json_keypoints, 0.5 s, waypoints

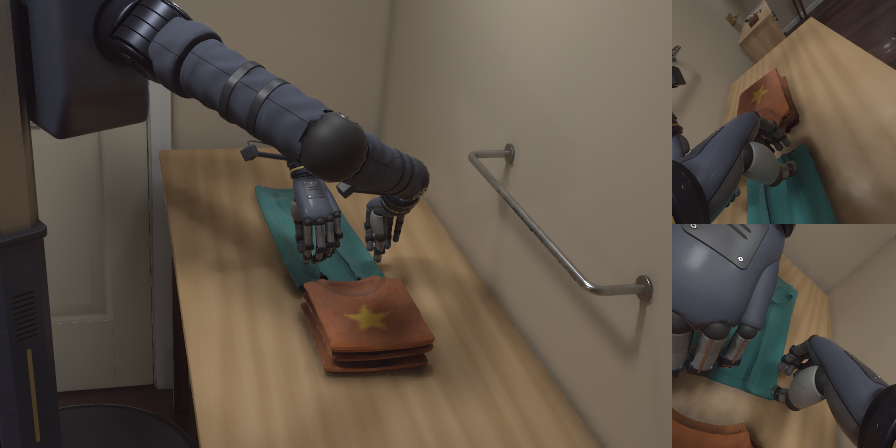R 453 -351 63, 0 0 -100, 53 85 0, 24, tips 15 27 125, 21 66 126, 4 66 125, -13 67 122, -28 69 110. L 330 -293 69, 0 0 -100, 34 94 0, 24, tips 15 -27 124, 21 -66 126, 4 -67 125, -12 -67 121, -28 -69 109. Camera -617 -1355 864, 62 64 -46, 75 -66 7
{"right": {"points": [452.8, -351.4, 182.6, 440.9, -369.9, 62.6, 464.4, -332.6, 62.6], "thumb": [14.9, 27.0, 124.5], "index": [20.8, 66.2, 125.7], "middle": [3.9, 65.8, 124.9], "ring": [-12.7, 67.0, 121.8], "little": [-28.0, 68.8, 109.5]}, "left": {"points": [330.0, -292.7, 188.9, 337.1, -272.1, 68.9, 322.3, -313.6, 69.0], "thumb": [15.0, -27.3, 124.4], "index": [20.7, -66.0, 125.7], "middle": [4.2, -66.7, 124.8], "ring": [-12.5, -67.1, 121.2], "little": [-27.6, -69.1, 109.3]}}

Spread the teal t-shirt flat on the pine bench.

{"right": {"points": [452.5, -351.3, 169.1, 440.8, -369.6, 49.1, 464.1, -332.7, 49.1], "thumb": [15.5, 27.5, 124.0], "index": [20.8, 66.2, 125.8], "ring": [-12.7, 67.4, 121.8], "little": [-27.9, 69.2, 109.5]}, "left": {"points": [330.2, -292.9, 173.0, 337.3, -272.1, 53.0, 322.4, -313.9, 53.1], "thumb": [14.6, -27.0, 124.3], "index": [20.7, -66.2, 125.8], "middle": [4.2, -66.3, 124.9], "ring": [-12.5, -67.0, 121.3], "little": [-27.6, -69.0, 109.2]}}
